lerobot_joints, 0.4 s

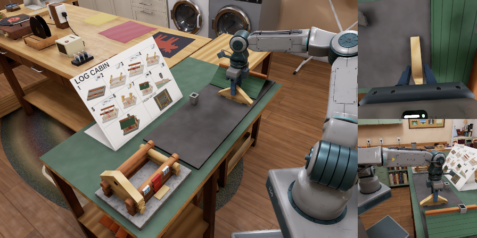R joints -60 -62 -97 96 -63 81 11, 212 -508 59, 0 0 -100, -64 -77 0, 34. Torso joints 455. Camera 457 456 721, 1 -77 -64, -100 4 -6
{"j1.pos": -59.6, "j2.pos": -62.3, "j3.pos": -96.9, "j4.pos": 95.5, "j5.pos": -62.7, "j6.pos": 81.1, "j7.pos": 10.9, "grip.pos": 31, "t1.pos": 454.5}

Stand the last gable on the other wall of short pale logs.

{"j1.pos": -59.7, "j2.pos": -62.3, "j3.pos": -96.9, "j4.pos": 95.5, "j5.pos": -62.7, "j6.pos": 81.1, "j7.pos": 10.9, "grip.pos": 0, "t1.pos": 454.5}
